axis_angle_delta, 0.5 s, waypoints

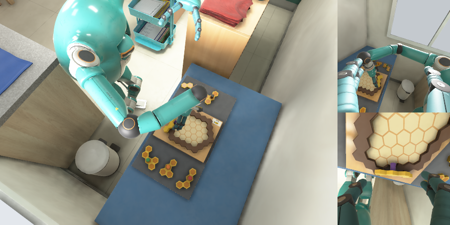R 463 -291 106, -33 -13 -94, 16 -98 8, 115, tips 0 -67 145, 12 65 146, -12 66 146. L 425 -72 460, -16 -94 -29, -98 11 19, 126, tips 0 75 145, 12 -74 147, -12 -74 147. Base. Camera 491 -636 1017, -7 36 -93, 98 19 0

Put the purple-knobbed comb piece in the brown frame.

right position: -0.1 0.2 -1.6; rotation: 0.00 0.96 -0.28 5.2; gripper: 11.6; thumb: 0.0 -0.1 0.0; index: 0.0 0.0 0.0; middle: 0.0 0.0 0.0
left position: 0.0 0.0 0.0
base: 0.0 0.0 0.0
